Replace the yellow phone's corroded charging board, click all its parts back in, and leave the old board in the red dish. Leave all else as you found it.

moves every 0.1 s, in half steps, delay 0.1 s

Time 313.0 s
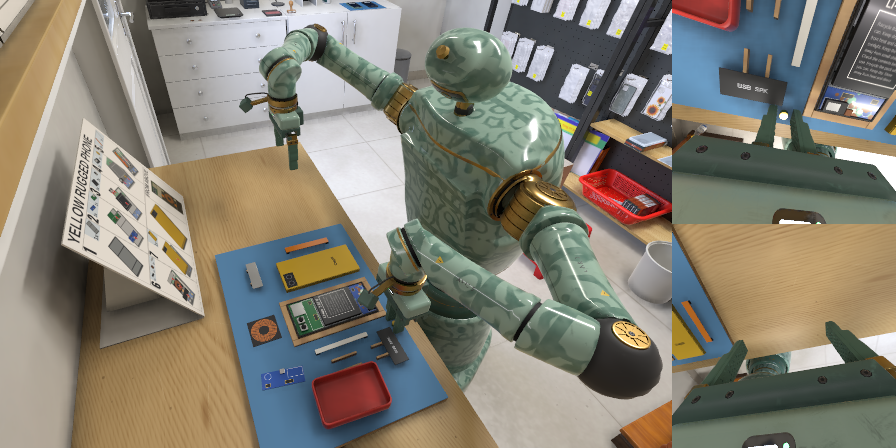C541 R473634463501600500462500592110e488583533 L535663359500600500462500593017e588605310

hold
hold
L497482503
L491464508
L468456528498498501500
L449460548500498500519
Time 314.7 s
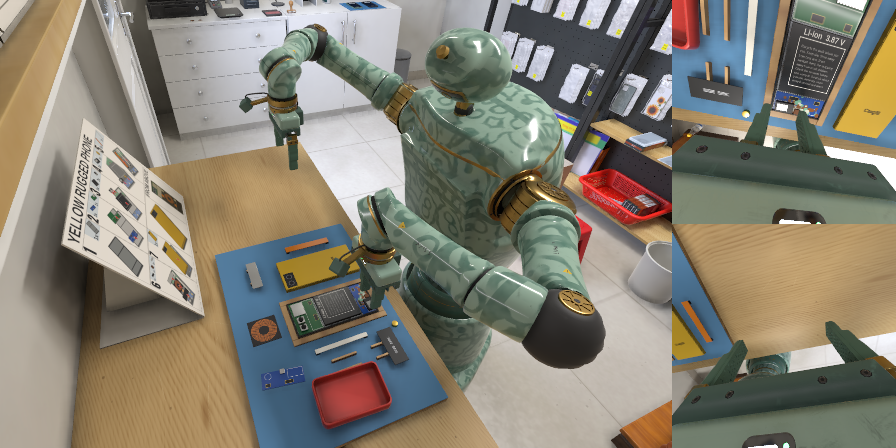C541 R473634463501600500462500592110e488583533 L523657369500600500461500592036e570598315

L500522500
L500518500
L501512502
L501504502
hold
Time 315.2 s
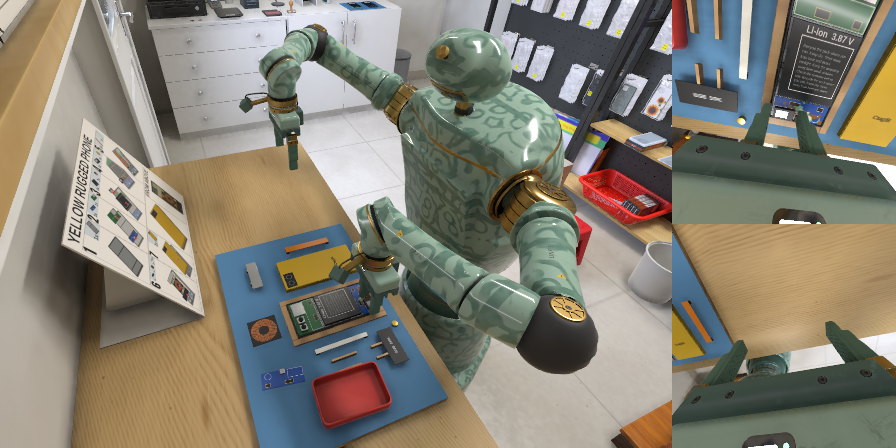C541 R473634463501600500462500592110e488583533 L523661369500600499461501592036e570601315

hold
L500500500500500500464
hold
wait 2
L500498500500498500500
L500498500500494500500
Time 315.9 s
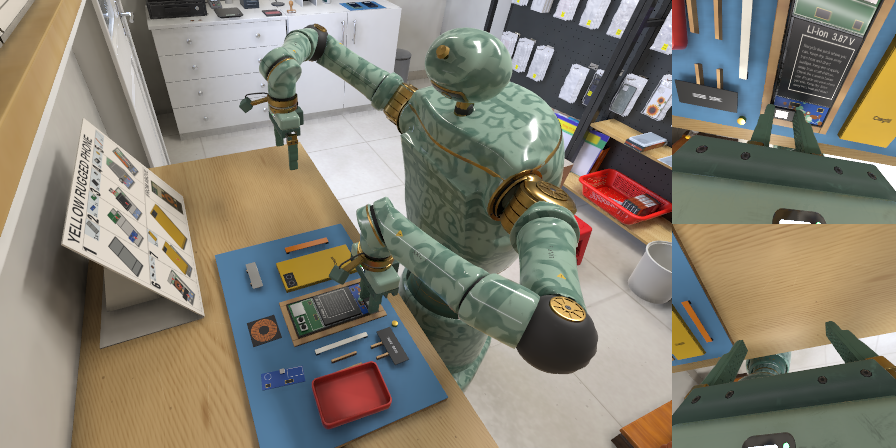C541 R473634463501600500462500592110e488583533 L523661369500600499461501592027e570601315

L501498502501492502500
L501496502501492502500
L500496500500494500500
L501498502
L501496502
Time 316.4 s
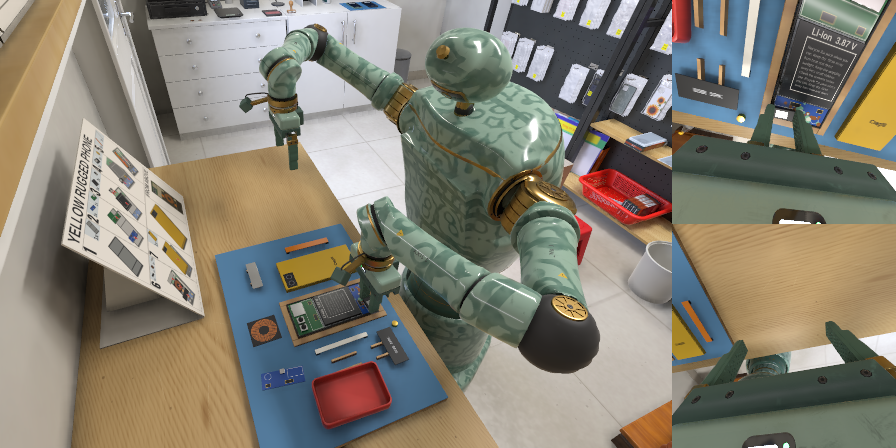C541 R473634463501600500462500592110e488583533 L523661369500600500456500590027e570600315

hold
hold
hold
L502486499500506500500
L505472493500512500500
L515466468500510500500
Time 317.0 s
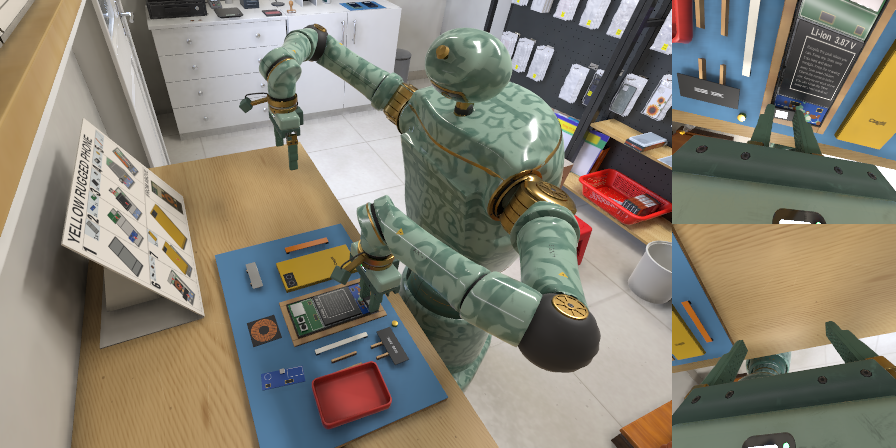C541 R473634463501600500462500592110e488583533 L523658369500600500459500591027e571599315

L527466439
L536476420
L540490412
L540502409
L539508408
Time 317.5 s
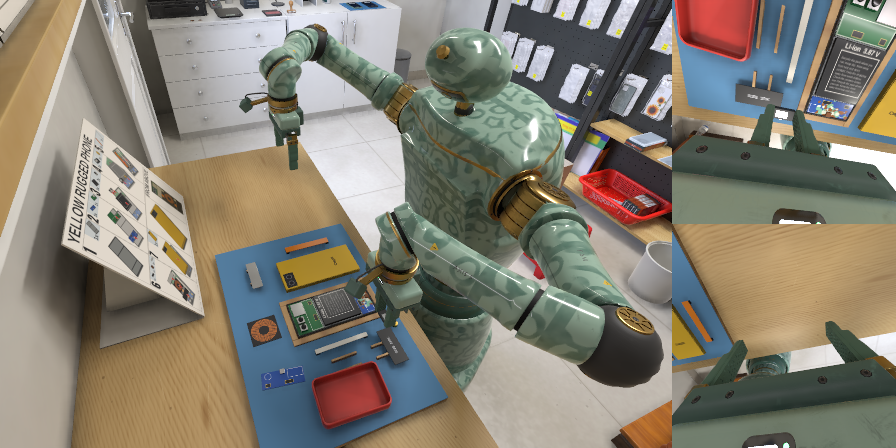C541 R473634463501600500462500592110e488583533 L531653351499600500462500592027e593602310

L538516410
L538524416
L530530434
L520532456
L510526478
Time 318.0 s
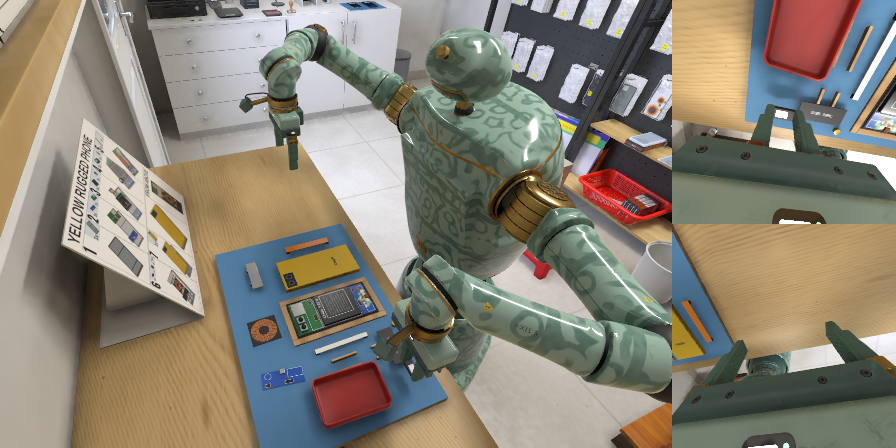C541 R473633463501600500462500592110e488583533 L539658330500600500461500592027e609609310

L503520492
L500514500
L501508502500500500510
L501502502500500500509
hold
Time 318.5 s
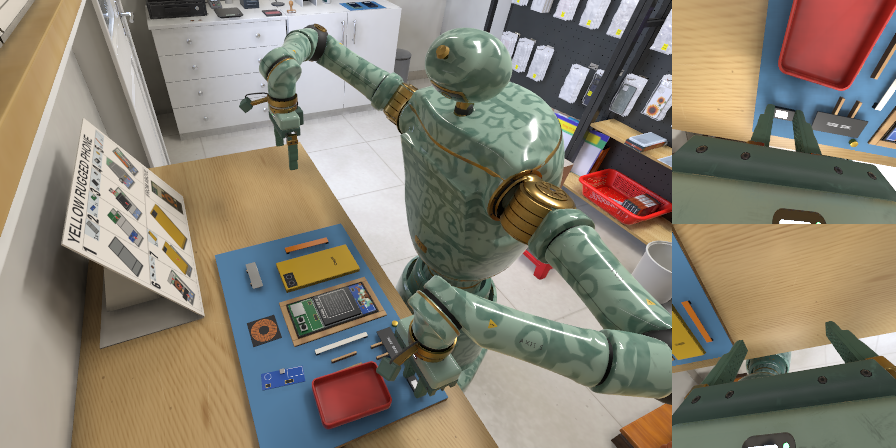C541 R473634463501600500462500592110e488583533 L540663329500600500461500592037e609610310

hold
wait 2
L500482506
L495466515
L483462544
L471464573500500500483
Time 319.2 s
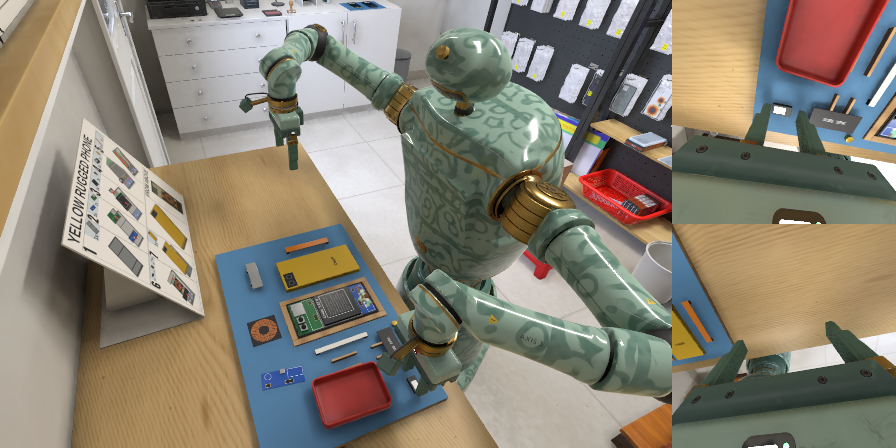C541 R473633463501600500462500592110e488583533 L539658331500600500461500592036e606608310

L464472590
L461482595
L461492598
L463498597
L463500597
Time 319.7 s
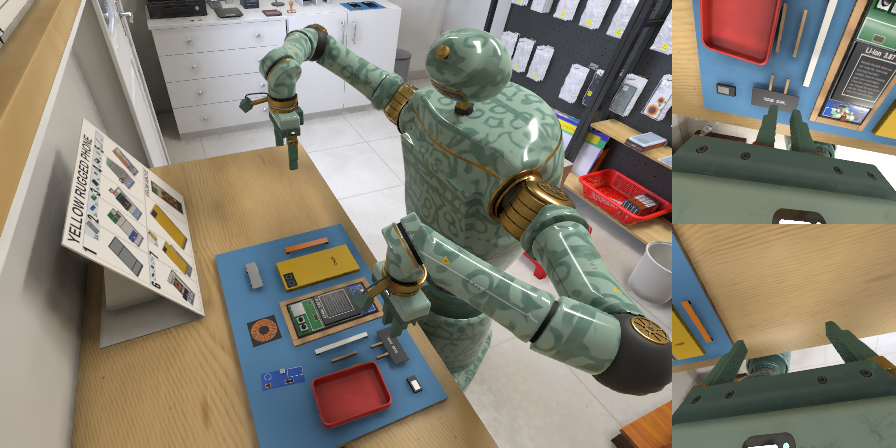C541 R473634463501600501462500592110e488583533 L529653355500600499461501592019e583600312

L463504591
L471510573
L480514553
L490514528
L497512508
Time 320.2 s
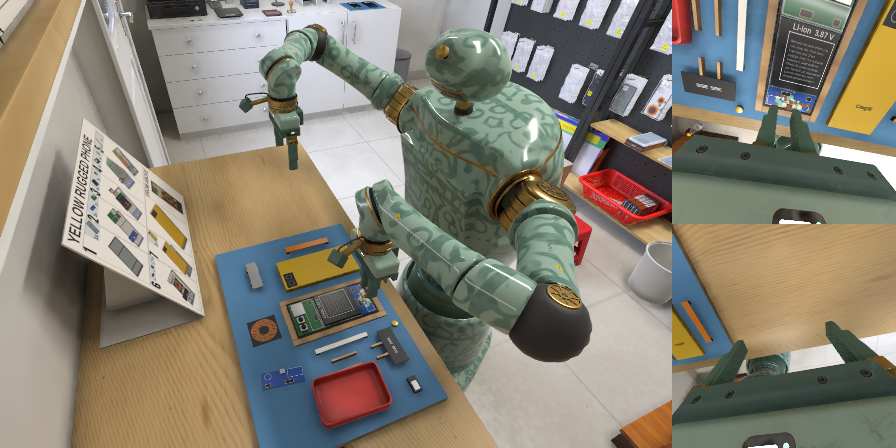C541 R473634463501600500462500592110e488583533 L522655374500600499461501592019e565598318

hold
hold
L501500502
hold
hold
hold
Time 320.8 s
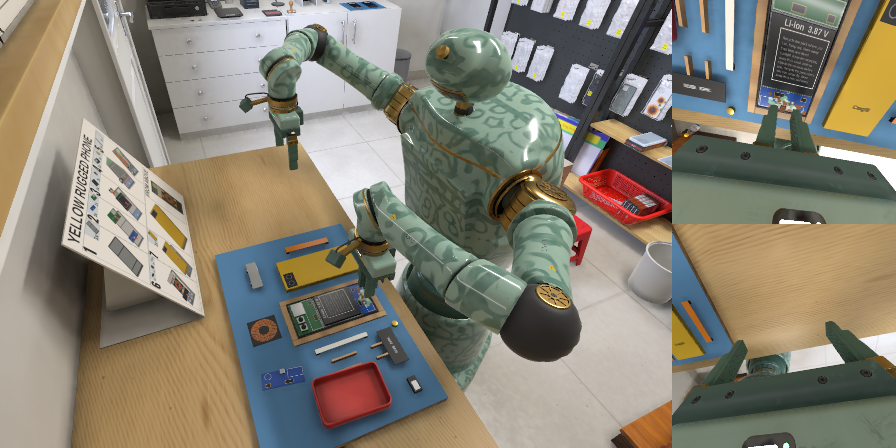C541 R473634463501600500462500592110e488583533 L521657375500600500461500592019e565598318

L503510500
L503520500
L500522500
L500516500
L500510500
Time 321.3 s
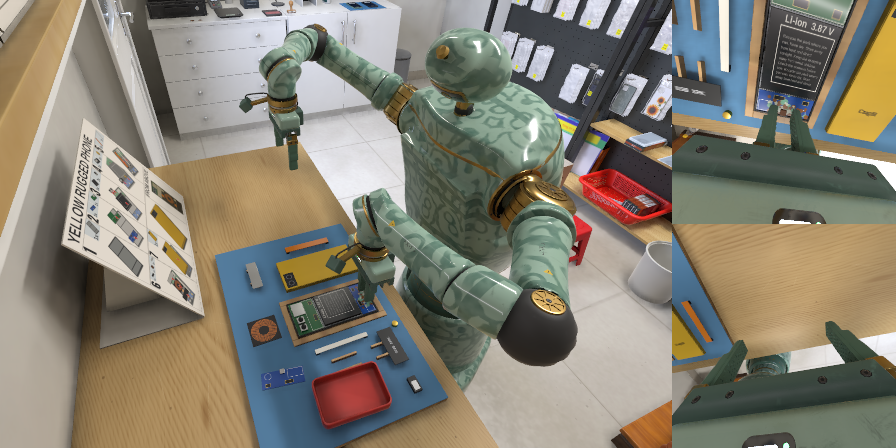C541 R473634463501600500462500592110e488583533 L522661375500600500461500592019e564601318

L501504502
L501502502
hold
hold
L502498499500500500481
hold
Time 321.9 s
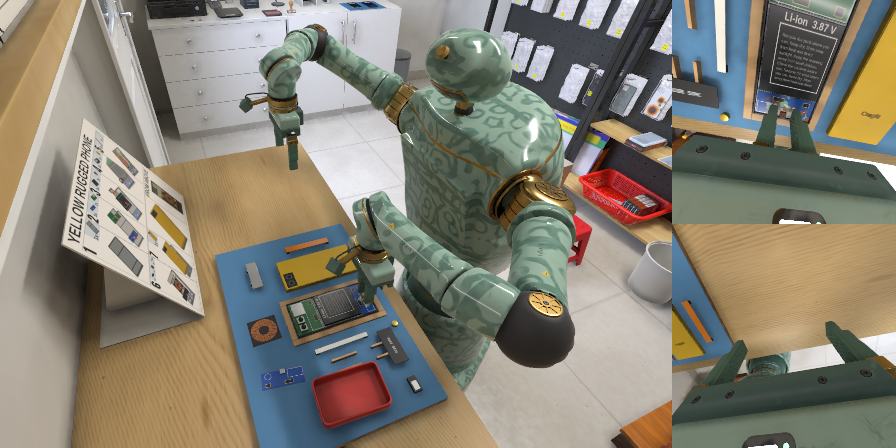C541 R473634463501600500462500592110e488583533 L522662375500600500461500592019e564601318

hold
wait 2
L501496502
L501492502
hold
L500496500
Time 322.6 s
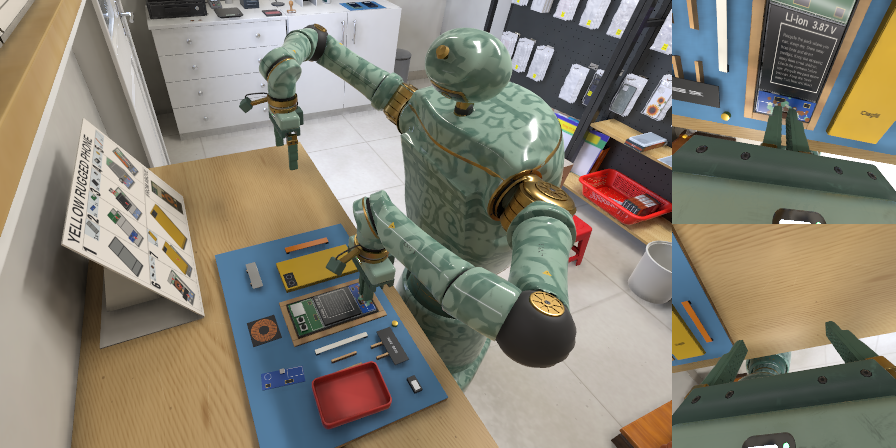C541 R473634463501600500462500592110e488583533 L522661375500600500461500592008e564601318

hold
hold
L500480497500492500500
L499460487500480500500
L493452456500460500500
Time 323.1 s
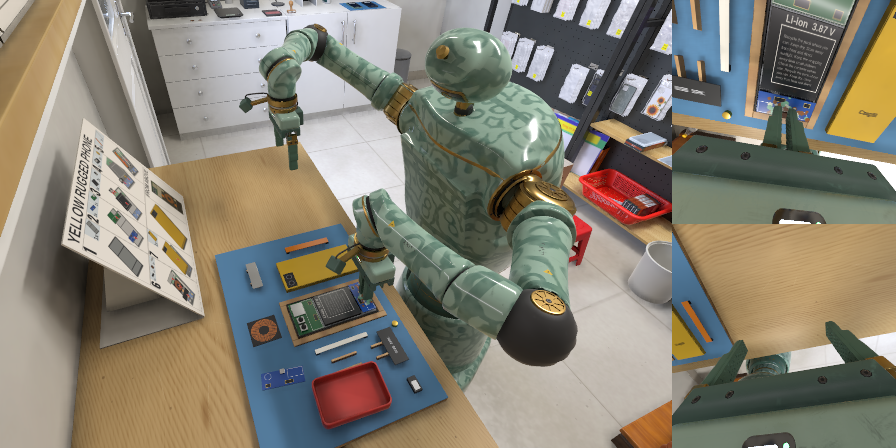C541 R473634463501600500462500592110e488583533 L521658374500600500458500591008e566598317

L488456423500442500500
L485470404500434500500
L484482397500432500500
L483492395498430501500
L483498395498430501500
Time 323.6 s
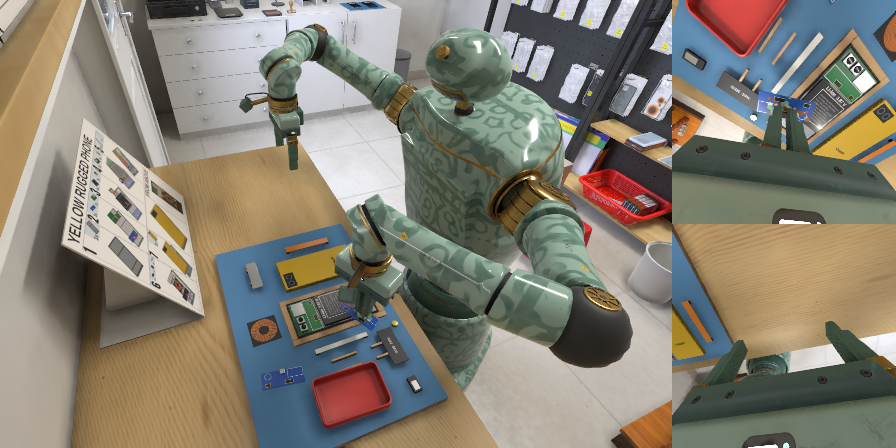C541 R473634463501600500462500592110e488583533 L518650352500600501416500554008e579595313

L483504395498432501500
L484508400498436501500
L487514418497448500500
L490518440497464500500
L494516468498482501500
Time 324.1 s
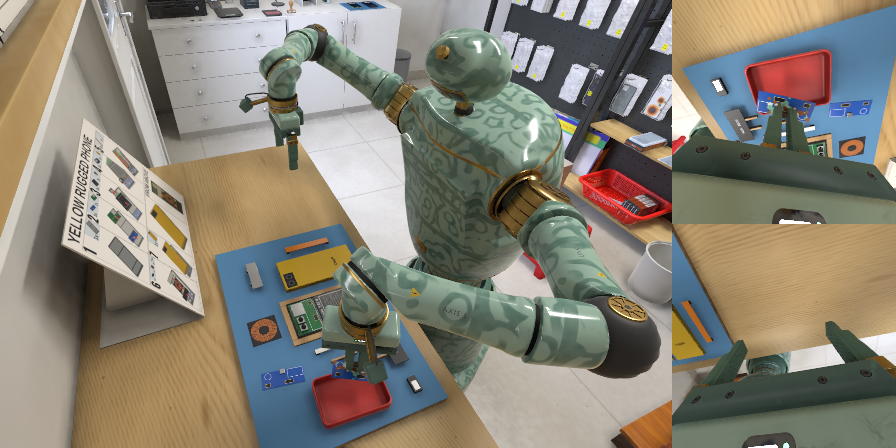C541 R473634463501600500462500592110e488583533 L513652327500600500400500501008e583597312

L498512489
hold
hold
hold
hold
hold
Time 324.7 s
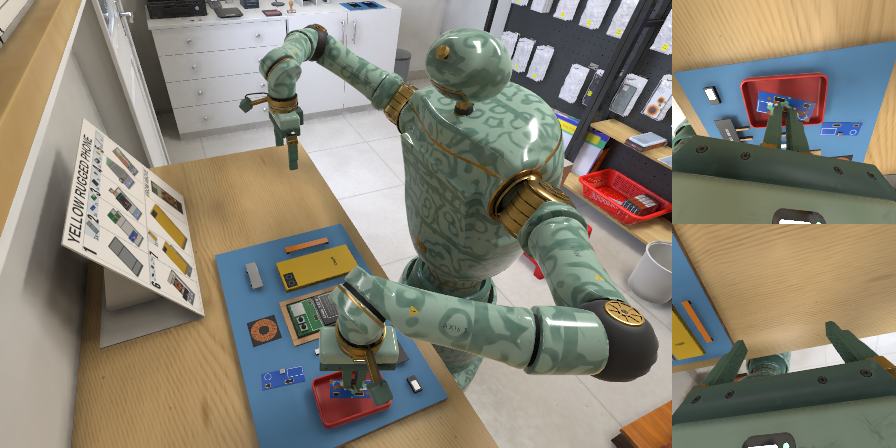C541 R473634463501600500462500592110e488583533 L513654325500600500400500496008e583598312

L501510502499500498500
L501522504500500497500
L500528503
L500526500
L503520500
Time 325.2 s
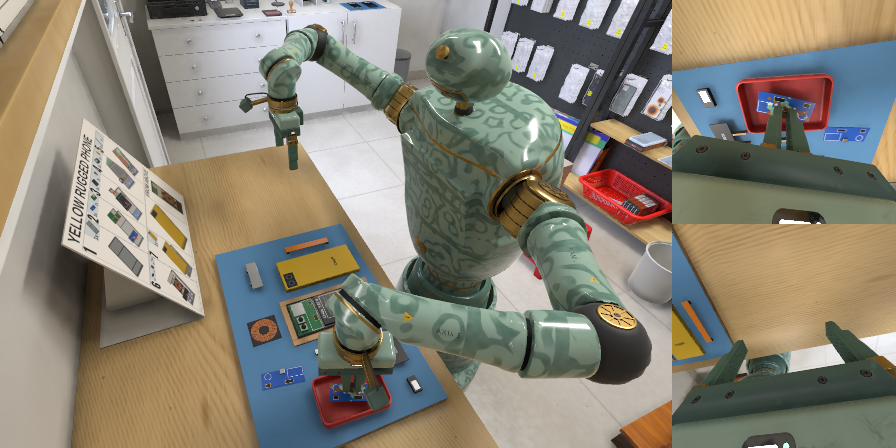C541 R473634463501600500462500592110e488583533 L512660325501600500400501496008e582600312

L503514500
L501510502
L500506500500500500511
hold
hold
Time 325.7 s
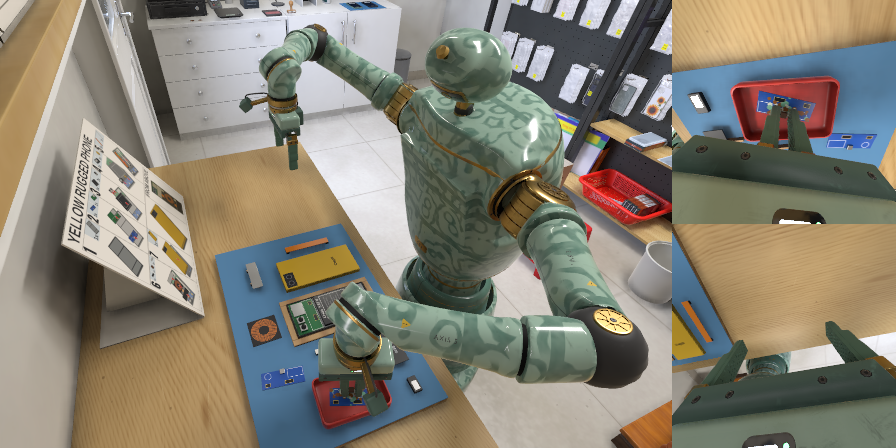C541 R473634463501600500462500592110e488583533 L513663325501600500400501496019e582601311

hold
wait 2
L501484502
L497468503
L474454510500494500500
L447452515500488500500
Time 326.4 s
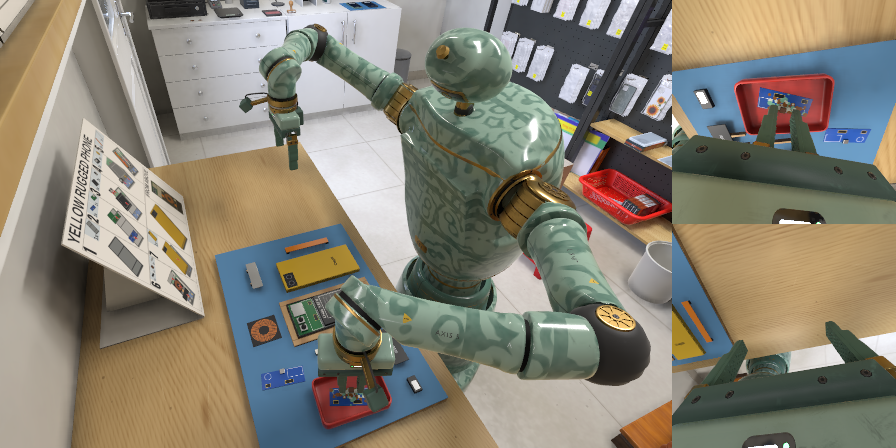C541 R473633463501600500462500592110e488583533 L510657326501600500400501495019e580598312

L425468521500484500500
L414488523498484501500
L411504523498484501500
L416514523498484501500
L434520518500488503500
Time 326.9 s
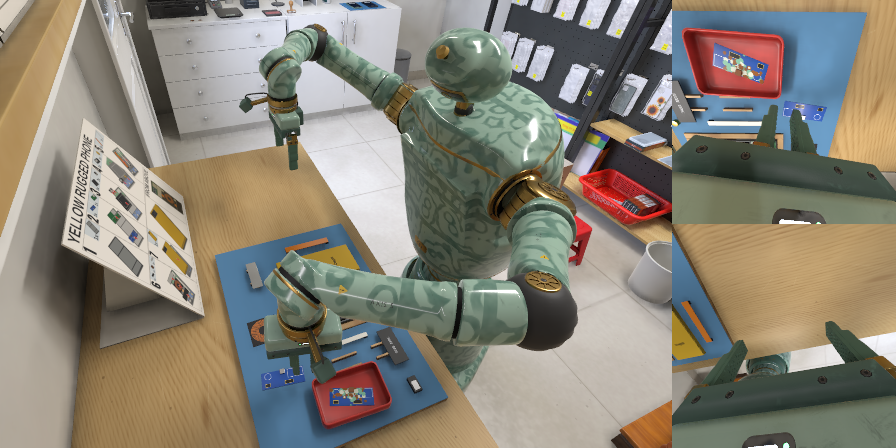C541 R473634463501600501462500592110e488583533 L488654331502600500402502480019e559595322

L455522513500492503500
L478518506
L494512502
hold
hold
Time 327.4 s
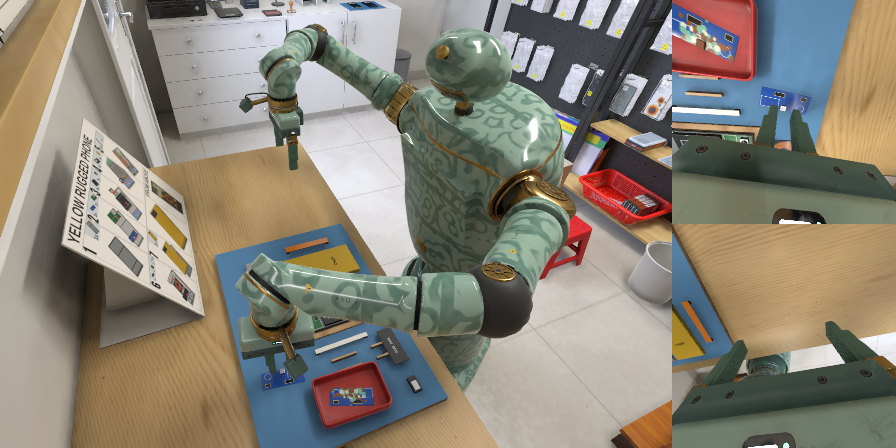C541 R473634463501600500462500592110e488583533 L482658333501600500403501477019e553597325

L502500499
hold
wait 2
L501510502
L503520503
L503522500
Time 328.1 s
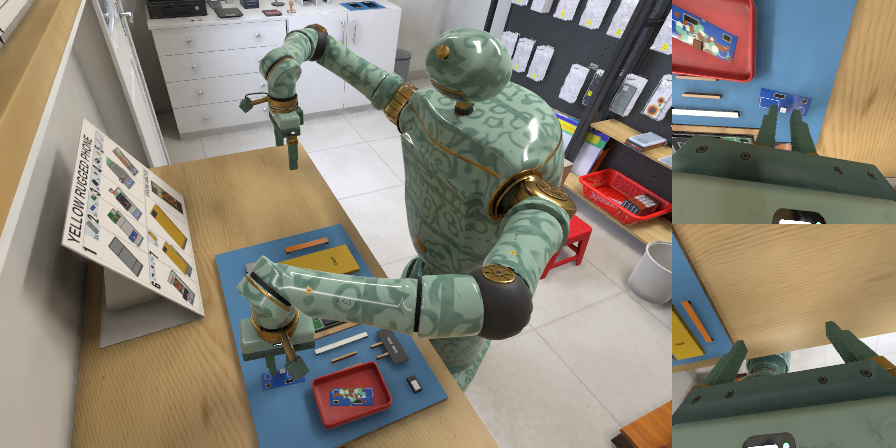C541 R473634463501600500462500592110e488583533 L482660333501600500403501477019e553598325

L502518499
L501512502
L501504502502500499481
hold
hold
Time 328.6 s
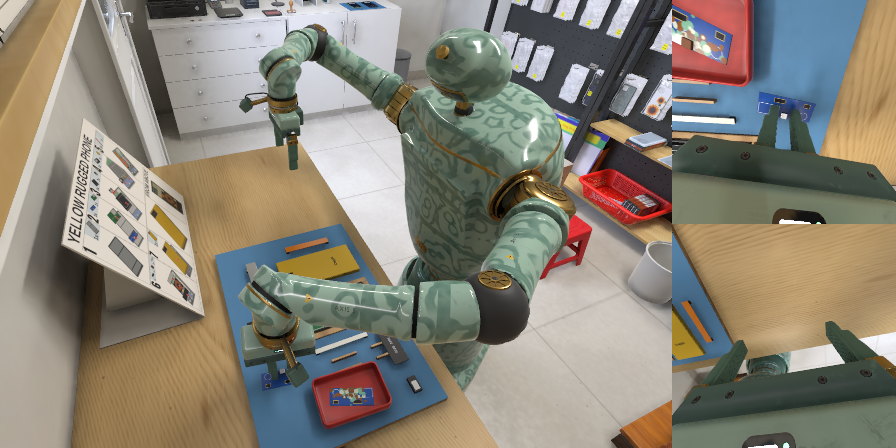C541 R473634463501600500462500592110e488583533 L482664333501600501403501477008e553600325

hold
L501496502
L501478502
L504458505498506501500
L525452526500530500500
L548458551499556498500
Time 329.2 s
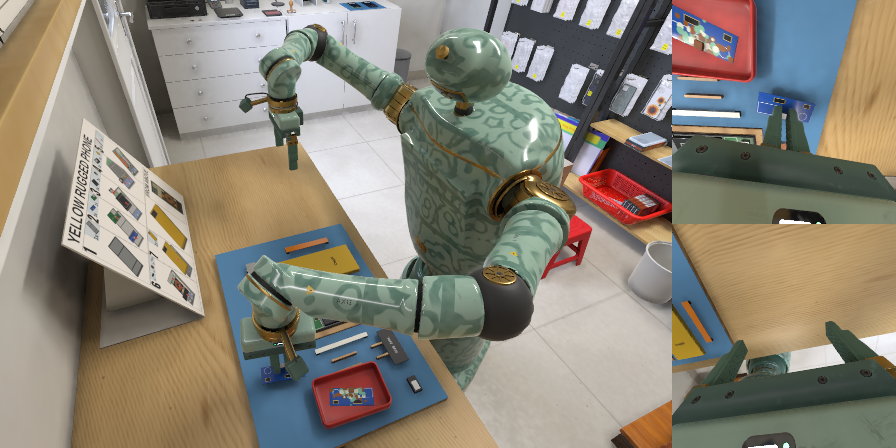C541 R473634463501600500462500592110e488583533 L484657335501600500401501486008e555597324

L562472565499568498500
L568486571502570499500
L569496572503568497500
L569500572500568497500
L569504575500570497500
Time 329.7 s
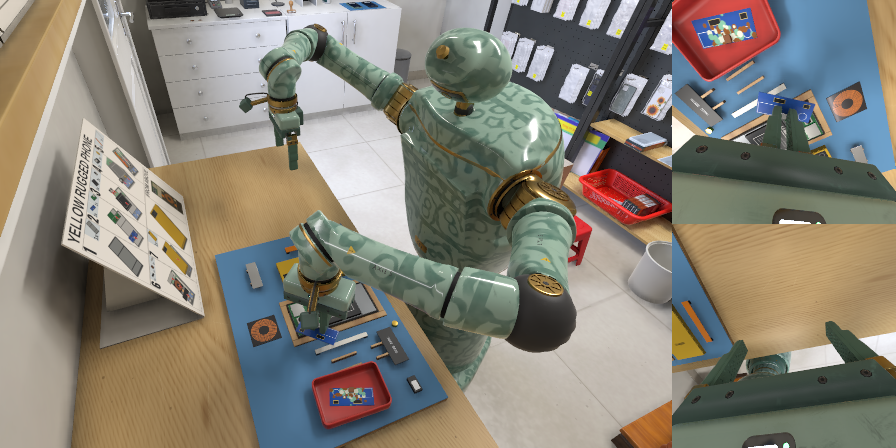C541 R473634463501600500462500592110e488583533 L502653353500600499412500547008e564596319

L569506575502570499500
L569510572502568499500
L568514571502566499500
L556516560502554499500
L541518547502538499500
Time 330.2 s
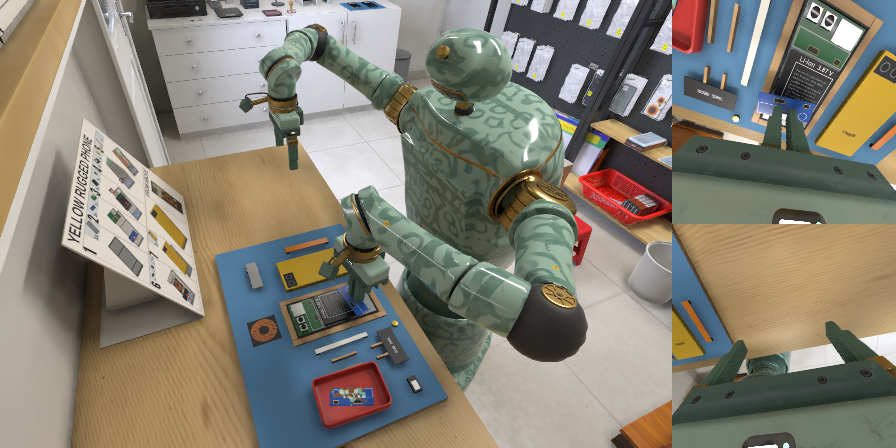C541 R473634463501600500462500592110e488583533 L519656371499600499454500589008e566598317

L525516526500518497500
L511512509502506499500
L501506502
L500502500
L501500502
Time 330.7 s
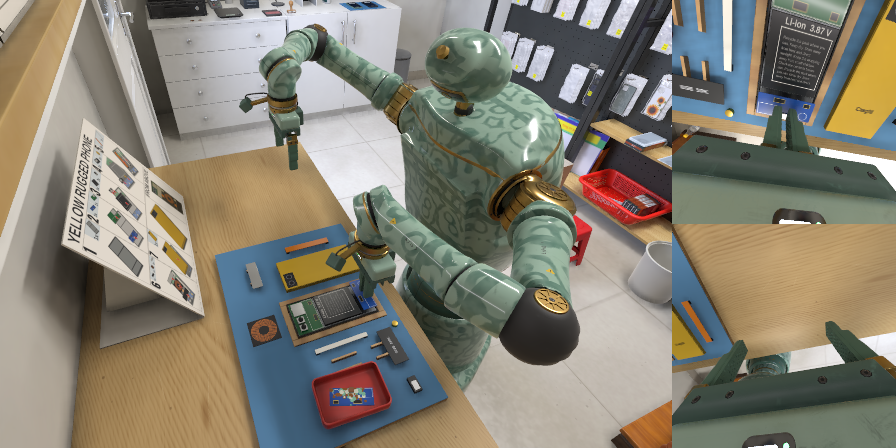C541 R473634463501600500462500592110e488583533 L522659375500600500461500592008e565600317

hold
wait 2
L500506500491500502500
L500512497484500506500
L499512498487502506500
L500506500
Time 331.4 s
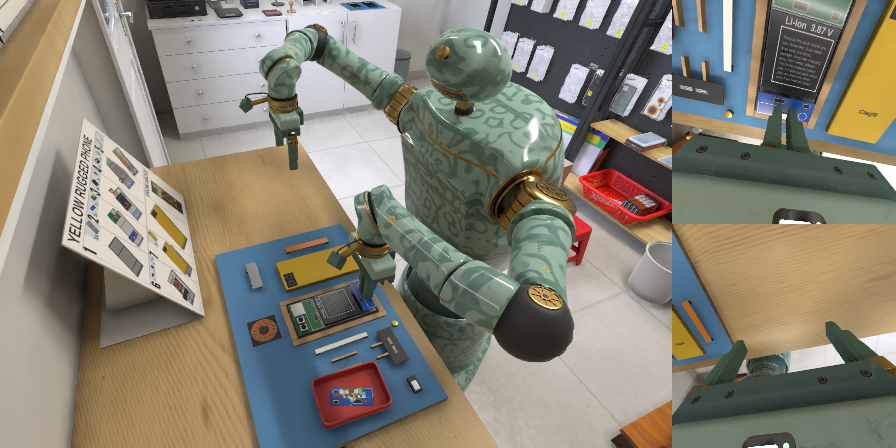C541 R473634463501600500462500592110e488583533 L521660374497600493461505592008e562599319

L503502503
L504500505503500500500
L501502504507500496500
L501504502512500495500
L500502500510500496500
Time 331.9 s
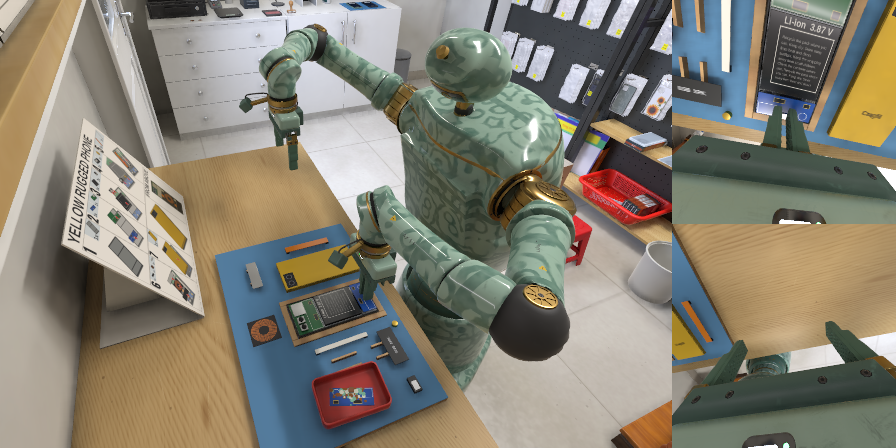C541 R473633463501600500462500592110e488583533 L522661375499600495462504592008e563601318

L500502500507500496500
hold
L500502500500500500511
hold
hold
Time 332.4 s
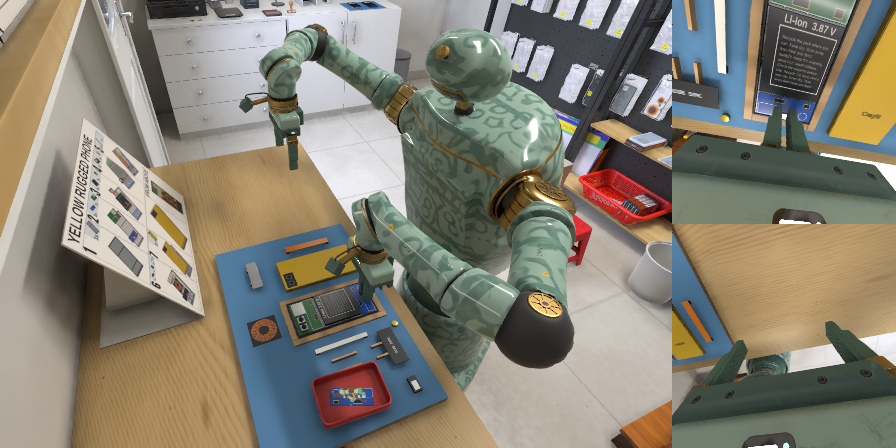C541 R473633463501600500462500592110e488583533 L522662375500600499462501593018e564602318

hold
hold
hold
L502488499
L506476495
L523466477
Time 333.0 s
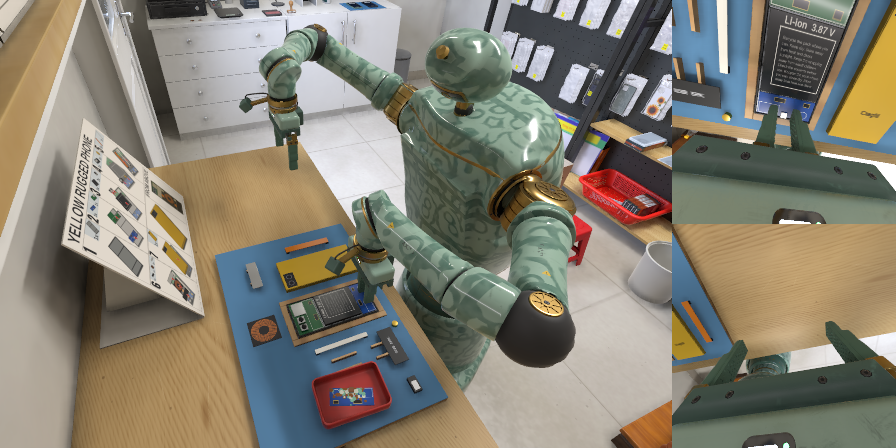C541 R473634463501600500462500592110e488583533 L522660374500600499462501593019e565600317

L540466457
L550478445
L553494443
L544508453
L530514468
